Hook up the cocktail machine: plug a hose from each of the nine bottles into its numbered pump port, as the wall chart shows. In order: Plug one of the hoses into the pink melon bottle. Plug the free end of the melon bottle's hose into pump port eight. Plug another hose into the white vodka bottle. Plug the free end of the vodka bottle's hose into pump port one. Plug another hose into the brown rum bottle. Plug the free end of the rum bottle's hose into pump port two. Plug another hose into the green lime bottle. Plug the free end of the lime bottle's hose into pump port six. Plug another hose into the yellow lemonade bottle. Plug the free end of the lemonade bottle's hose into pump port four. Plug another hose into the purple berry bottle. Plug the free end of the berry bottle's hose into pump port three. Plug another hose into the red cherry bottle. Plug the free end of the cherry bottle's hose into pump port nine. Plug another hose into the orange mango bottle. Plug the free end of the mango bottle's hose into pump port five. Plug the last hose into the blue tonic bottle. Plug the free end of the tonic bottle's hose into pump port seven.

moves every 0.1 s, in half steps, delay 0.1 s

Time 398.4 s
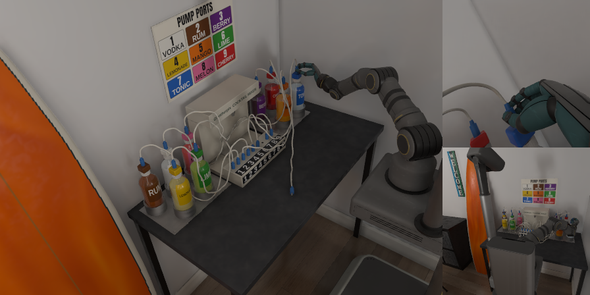C538 R565704645405506532528467590007t519534603i522555606m505552606e620670545

R501498504465500507500
R500492502465500507500
R500492502471500508500
R500492502t499513495i498491497m500490496
Rt501505499i500498500m500497499
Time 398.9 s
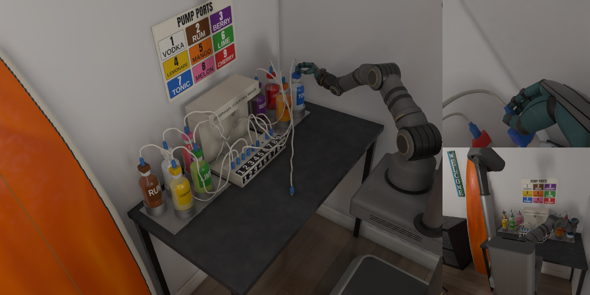C538 R565703645405508530529485595008t515532603i521552606m505552606e621664544

Rt502501500i500502500m500501500
Rt502500499i500503500m500501500
Rt502500499i500503500m500502500
Rt501499499i500503500m500502499
Rt500496500i500504500m500504499
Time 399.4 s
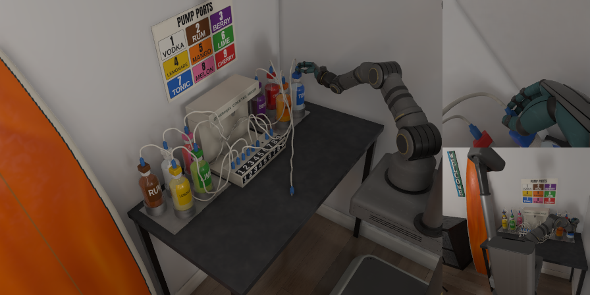C538 R565703645405507530529488595013t517529604i521555606m505554607e622664543

Rt498494501i500502500m500503499
Rt497494501i499501500m500501500
Rt496496501i499499500
Rt498498500
Rt499500500m501499499
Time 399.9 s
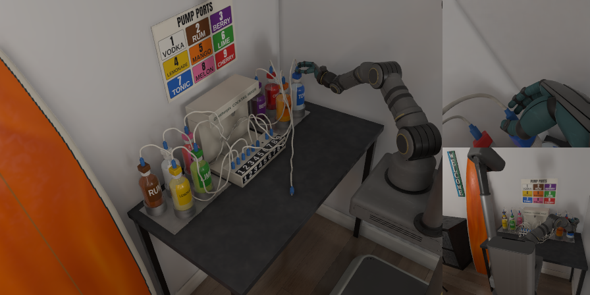C538 R565703645405507530529488595022t513522605i520557606m505557606e622664543

Rt500499500i500501499m501501499
R504500499
R511498496i500501500
R531496490
R553490481
R590478470
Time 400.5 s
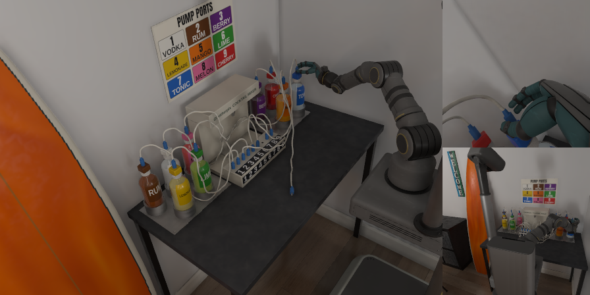C538 R568703644405508530529488595024t513522605i520557605m506558605e623662543

R623464455500500498500
R653456440501500496500
R669454427504500491500
R676462411507498484500
R671472398510496478500
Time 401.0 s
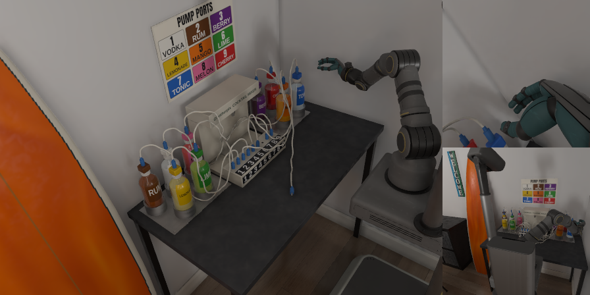C538 R595696634406511531529485594024t513521605i520557605m506558605e634648534

R655488377512488467500
R627506362514480456500
R582528351514466448500
R534544346511454443500
R486558352509444443500
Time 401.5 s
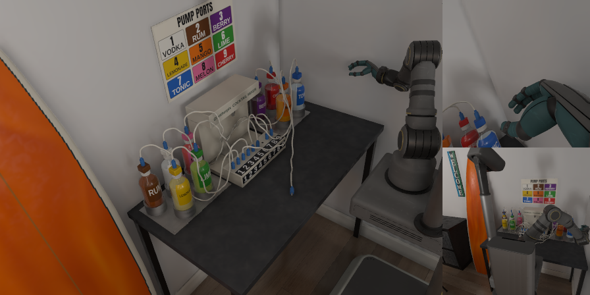C538 R617699606409537518507471595024t513521605i520557605m506558605e641638522

R451562357507436445500
R422564365508430449500
R400564369509426453500
R385562374509426455500
R375560376512428459500
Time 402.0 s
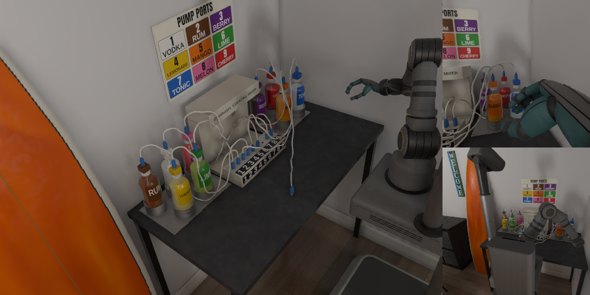C538 R605710582422561487462470588024t513521605i520557605m506558605e637634517

R367558376512430461500
R363556377515432462500
R359554376517436464500
R356552374520440465500
R353550370522444467500
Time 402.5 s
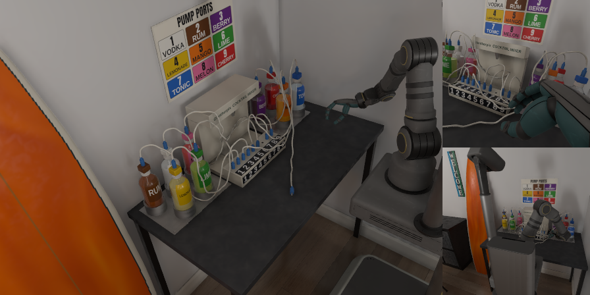C538 R580721558450580466423477560024t513521605i520557605m506558605e629631512

R353550368524448469500
R355550366526452468500
R358550363528456468500
R364556360528462468500
R370562363530466467500
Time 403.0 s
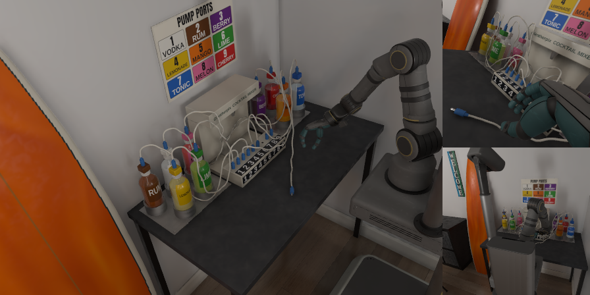C538 R554732533479593470405488530024t513521605i520557605m506558605e620630506

R394572381527474472500
R419576404524480477500
R455564438517488482500
R477546466
R493526487
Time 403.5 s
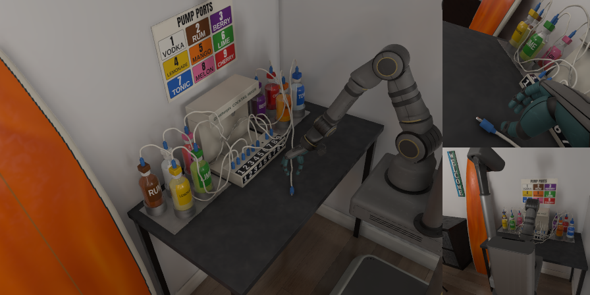C538 R540744516497598482401499516024t513521605i520557605m506558605e608634508

hold
hold
hold
hold
R500518500
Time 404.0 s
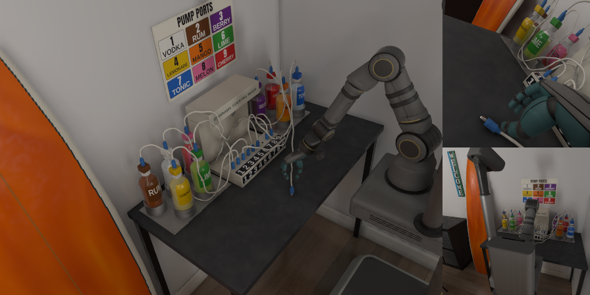C538 R540746515497598483401500516024t513521605i520557605m506558605e607634508

R498540500
R498570500
R498588502
R500582502
R502562502
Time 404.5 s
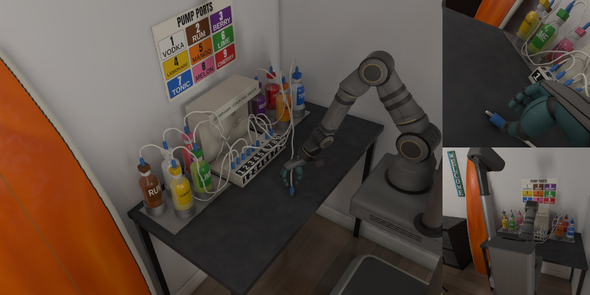C538 R539758515497598482401500516024t513521605i520557605m506558605e598641512

R502536502
hold
hold
hold
hold
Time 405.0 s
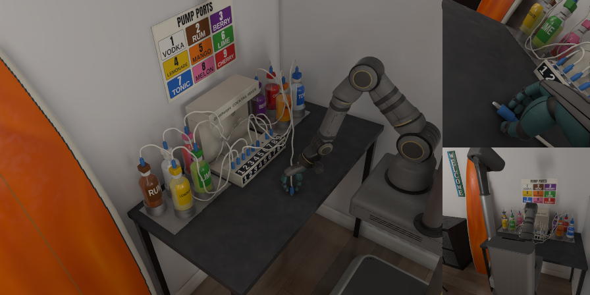C538 R539762515497598483401500516024t513521605i520557605m506558605e595644513

Rt500503500i500497500m499498501
Rt500505500i500494500m499496501
Rm500496500
Rt499505500i500494500m500495500
Rt499504500i500494500m500495500
Rt499500500i500499500m500495500
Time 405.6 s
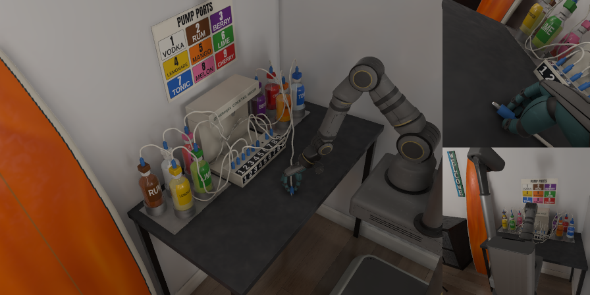C538 R539762515497598483401500516013t513527605i520551606m506553605e595644513

Rt500499500m500495500
Rm500495500
Rt501505499i499496499m500499500
Rt501514496i499492498m499497498
Rt502521493i498490497m499494497
